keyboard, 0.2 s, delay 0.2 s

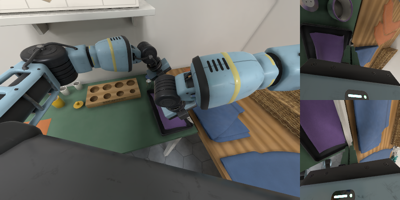R 152 382 217, 51 85 13, 82 -53 23, 2. L 92 382 436, 51 85 14, 82 -53 22, 2. Base. Head 12 52. Camera 493, 0 79 61, 100 0 0

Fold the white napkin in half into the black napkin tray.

R> a13 f12 s3 x2 L> a13 f13 s4 x1
